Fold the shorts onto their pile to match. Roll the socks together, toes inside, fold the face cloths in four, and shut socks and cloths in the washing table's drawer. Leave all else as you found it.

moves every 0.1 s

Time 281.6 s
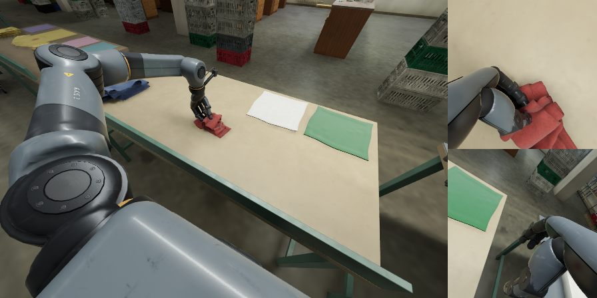C552 R640577295500600500573500568070t517504623i527590625m506590624r484590621e619523189 L485619391547580462562440449004t517465623i524444624m506444624r487449621e424538329 E528552

hold
Lm500502500r500501500
L500499500t500498500
L500495500503500503500
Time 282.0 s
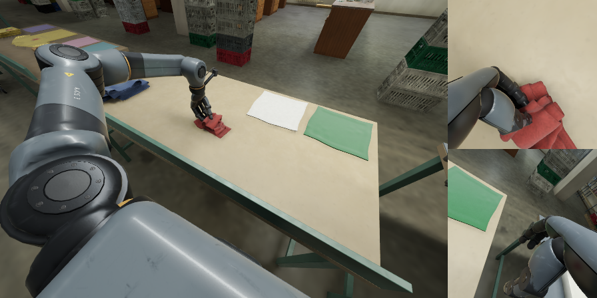C552 R640577295500600500573500568070t517504623i527590625m506590624r484590621e619523189 L485618391546580463562440449005t517465624i524443625m506444625r487449621e425538329 E528552

L501490499506500508500
L503487497508500510500i500502500r500501500
L505487496509500511500
L505488495510500512500
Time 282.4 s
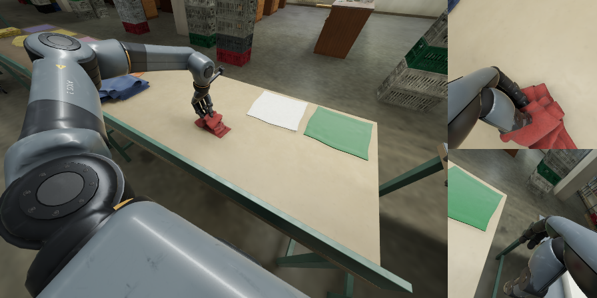C552 R640577295500600500573500568070t517504623i527590625m506590624r484590621e619523189 L486613390533590473570457443005t517465624i524443625m506444625r487450621e425534329 E528552

L505488495510500513500m500502499r500501500
L506489495510500513500
L507490495511500513500
L508491494511501513500
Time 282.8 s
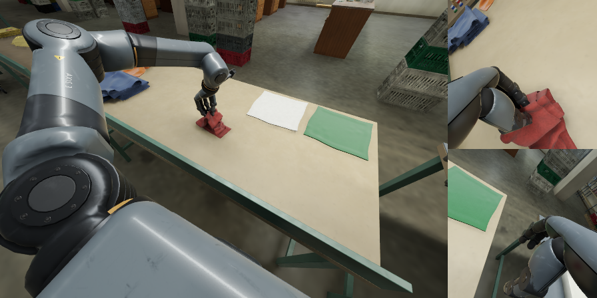C552 R640577295500600500573500568070t517504623i527590625m506590624r484590621e619523189 L487609388515598489576482437005t517465624i524444625m506444625r487451621e429529329 E528552

L509492493510501513500
L509493492510500512500
L510494492509500512500e520492505
L510495492509500511500
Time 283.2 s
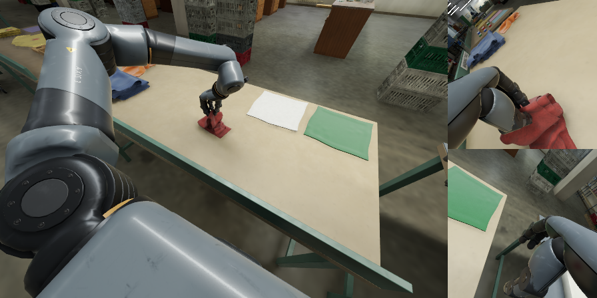C552 R640576295500600500573500568070t517504623i527590625m506590624r484590621e619523189 L491606386496600504576505436005t517465624i524444625m506444625r487451621e436526331 E528552

L509496493508500509500
L505498496504501505500
L501500499501500502500
hold
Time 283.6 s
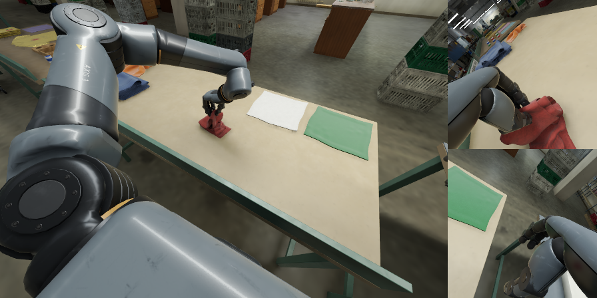C552 R640577295500600500573500568070t517504623i527590625m506590624r484590621e619523189 L492605384490599510576514436005t517465624i524444625m506444625r487451621e441525333 E528552

hold
hold
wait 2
L495498503500500501500
L490496507501500501500
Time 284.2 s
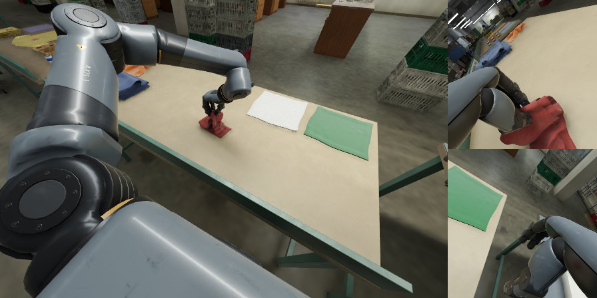C552 R640576295500600500573500568070t517504623i527590625m506590624r484590621e619523189 L492605385489599509576514436005t517465624i524444625m506444625r487451621e441525333 E528552

L488496510501500501500
L488496510501500502500
L487498511502500502500
L487499511503500502500
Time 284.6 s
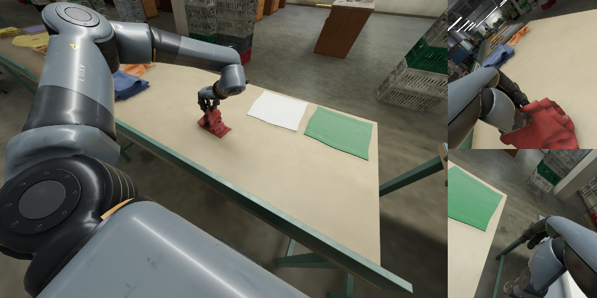C552 R640576295500600500573500568070t517504623i527590625m506590624r484590621e619523189 L487604389487599511575517437005t517465624i524444625m506444625r487451621e439525332 E528552

L487500511502500503500
L487500511502500503500
L488501510503500503500
L490500509
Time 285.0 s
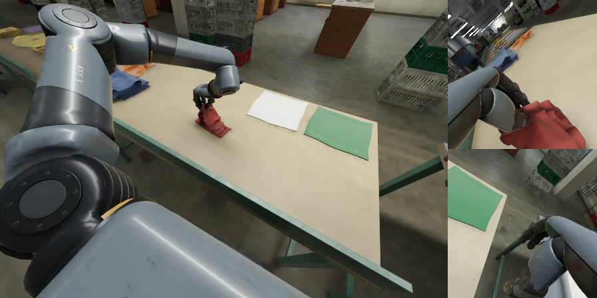C552 R640576295500600500573500568070t517504623i527590625m506590624r484590621e619523189 L481604394483598514575522437005t517465624i524444625m506444625r487451621e437525331 E528552

L495500505501500501500
L498500502
hold
hold
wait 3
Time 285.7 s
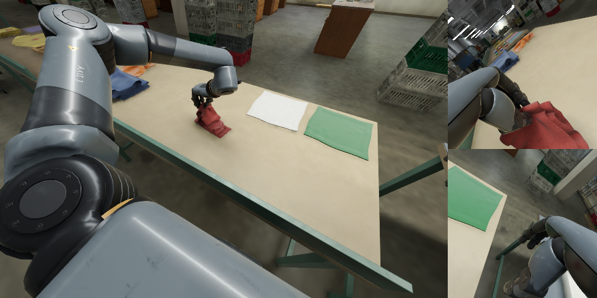C552 R640576295500600500573500568070t517504623i527590625m506590624r484590621e619523189 L479604396482597516574524437005t517465624i524444625m506444625r487451621e437525331 E528552

L498487500498504498500
L494476501497509497500
L491473501496511496500
L488478500495511495500
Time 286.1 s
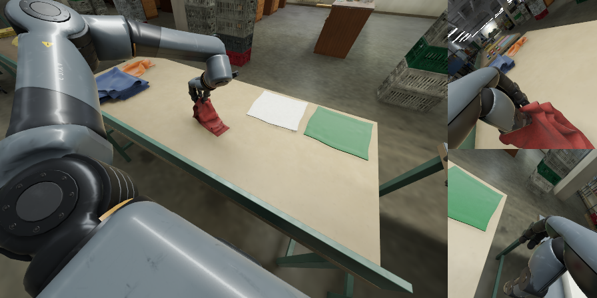C552 R640576295500600500573500568070t517504623i527590625m506590624r484590621e619523189 L477596396487598514568519429005t517465624i524444625m506444625r487451621e429522327 E528552

L484487499495511496500
L479494498495512497500
L471497494495513497500
L465498489495513496500
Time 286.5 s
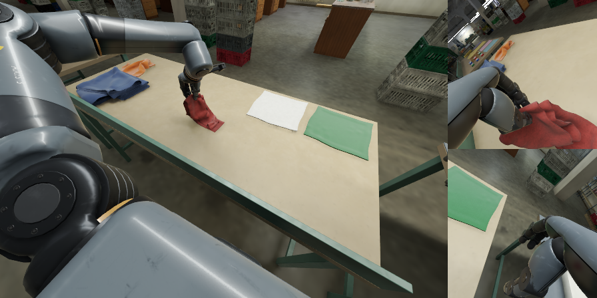C552 R640577295500600500573500568070t517504623i527590625m506590624r484590621e619523189 L468592395494600508554509416004t517465624i524444625m506445625r487451621e415522317 E528552

L465499485494513496500
L468500481494512497500
L476501478496511498500
L482501477498510499500
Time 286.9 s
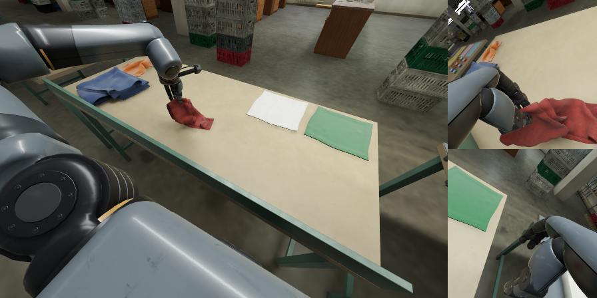C552 R640576295500600500573500568070t517504623i527590625m506590624r484590621e620523189 L456592388500600501540501408004t517465624i524444625m506445625r487451621e401525302 E528552

L485500476499509500500
L486501475500508500500
L487502476500508500500
L490502478500507500500e488510472
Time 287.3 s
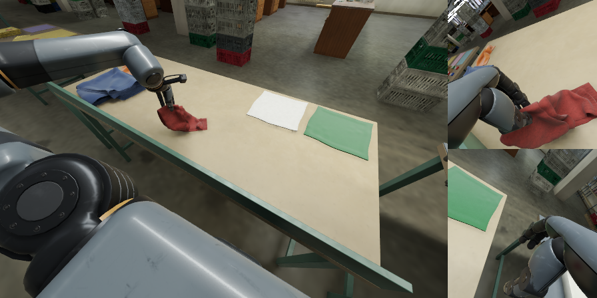C552 R640576295500600500573500568070t517504623i527590625m506590624r484590621e619523189 L449592377500600501527501404004t517466624i524444625m506445625r487451621e393528288 E528552

L495501487e493508484
L498500496499501500500
hold
hold
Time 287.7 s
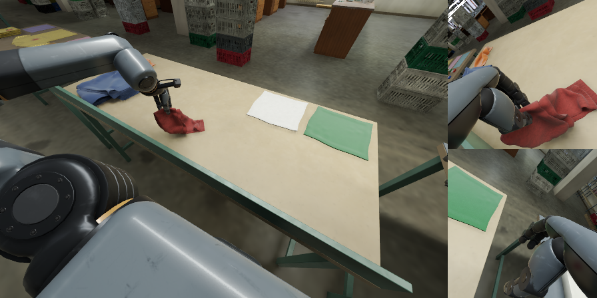C552 R640577295500600500573500568070t517504623i527590625m506590624r484590621e619523189 L447593372500600500522500402004t517466624i524444625m506445625r487451621e391531284 E528552

hold
hold
hold
hold
hold
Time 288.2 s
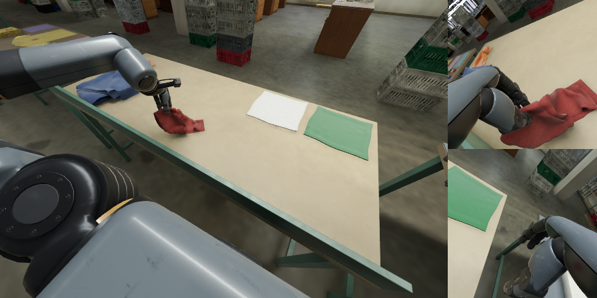C552 R640577295500600500573500568070t517504623i527590625m506590624r484590621e619523189 L447593372500600500522500402004t517466624i524444625m506445625r487451621e391531284 E528552

L506500508500498500500
L512500515500496500500
L515500519500494500500
L515500521500494500500
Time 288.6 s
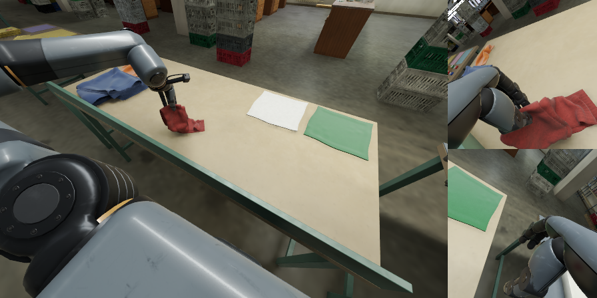C552 R640577295500600500573500568070t517504623i527590625m506590624r484590621e619523189 L452593379500600500529500404004t517466624i524444625m506445625r487451621e395528292 E528552

L515499522501493500500
L513499522501492500500
L508500525500492500500
L504500530500491500500
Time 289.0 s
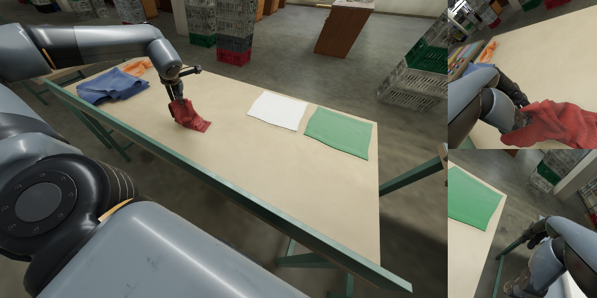C552 R640577295500600500573500568070t517504623i527590625m506590624r484590621e619523189 L457593388500600500538500408004t517466624i524444625m506445625r487451621e402525305 E528552

L499500531500491500500
L495500529500491500500
L492500526500492499500
L489500524499494499500e513497512
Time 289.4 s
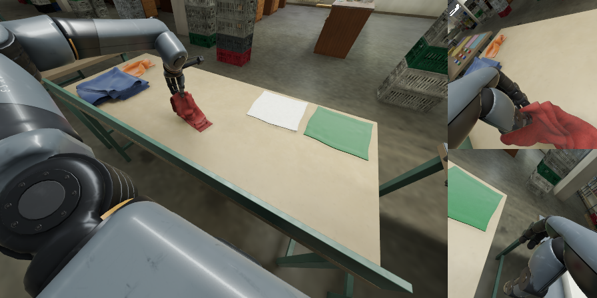C552 R640577295500600500573500568070t517504623i527590625m506590624r484590621e619523189 L454593402501600499551498414004t517466624i524444625m506445625r487451621e410524314 E528552

L486502522498495498500
L485503521498495498500
L483505518498496499500
L484504515498497499500
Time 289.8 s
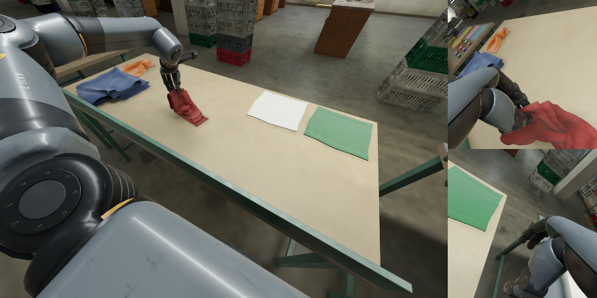C552 R640577295500600500573500568070t517504623i527590625m506590624r484590621e619523189 L448595411503600495557494418004t517466624i524444625m506445625r487451621e414524318 E528552

L489502509499498499500
hold
hold
hold
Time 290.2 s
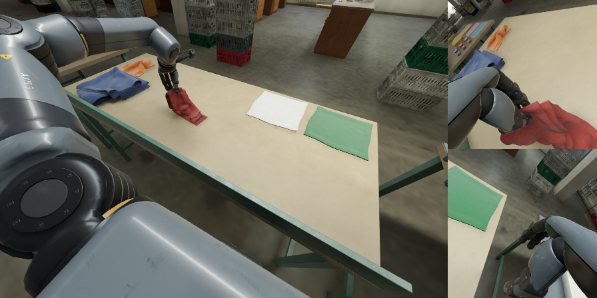C552 R640577295500600500573500568070t517504623i527590625m506590624r484590621e619523189 L446595413504600494558493419004t517466624i524444625m506445625r487451621e415525319 E528552

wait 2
E505499
E520496
E537493
E542492
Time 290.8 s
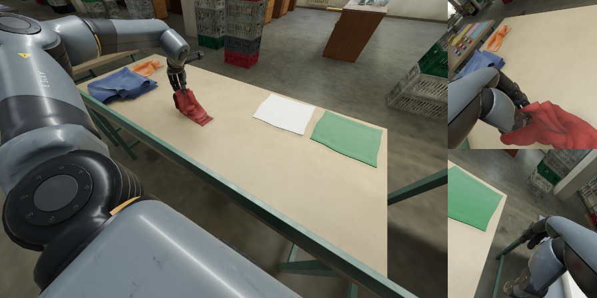C551 R644577285500600500578500563070t517504623i527590625m506590624r484590621e616524181 L459595416504600494552493415004t517466624i524444625m506445625r487451621e421525324 E532551

E531494
hold
hold
hold
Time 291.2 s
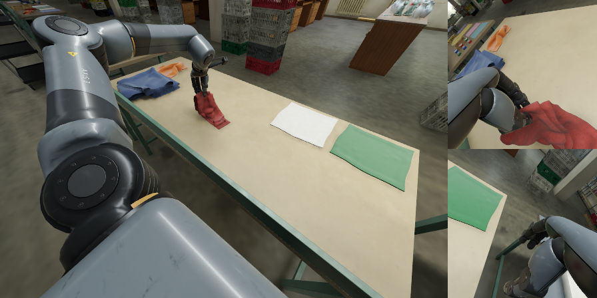C550 R649577270500600500584500554070t517504623i527590625m506590624r484590621e610524169 L478596419503600494543493410004t517466624i524444625m506445625r487451621e431526332 E538550

hold
hold
hold
L506504495500498500500
L511509490500497500500
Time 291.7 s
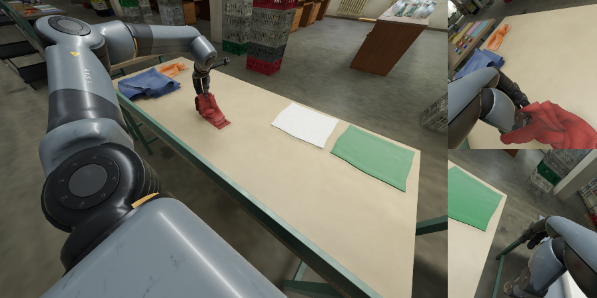C550 R649577269500600500584500554070t517504623i527590625m506590624r484590621e610524169 L481597418504600494544493411004t517466624i524444625m506445625r487451621e432526333 E538550

L512512489500496500500
L511514490500496500500
L507516494499496500500
L503518498498496499500
